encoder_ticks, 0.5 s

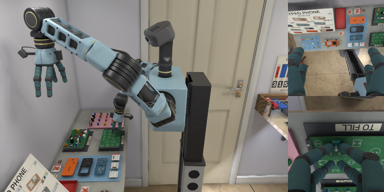R joints 83 64 -119 135 49 -65 -12, 342 -201 33, 20 2 -98, -7 100 1, 9, tips 19 -12 131, 19 13 131, -19 10 130, -19 -10 130. L joints 153 34 -129 63 -47 115 -69, 454 296 534, 0 0 -100, 0 -100 0, 112, tips 19 66 131, 19 -66 131, -19 -66 131, -19 66 131. Torso joints 776. Base. Camera 103 998 813, 4 -91 -41, -100 -5 0
2996,2776,697,3587,2611,1304,1912,9,19,-12,131,19,13,131,-19,10,130,-19,-10,130,3790,2433,578,2761,1511,3359,1258,112,19,66,131,19,-66,131,-19,-66,131,-19,66,131,776,0,0,2048

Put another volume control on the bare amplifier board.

3044,2854,717,3625,2672,1282,1839,13,19,-14,131,19,14,131,-19,14,131,-19,-14,131,3790,2433,579,2762,1511,3359,1258,112,19,66,131,19,-66,131,-19,-66,131,-19,66,131,776,0,0,2048
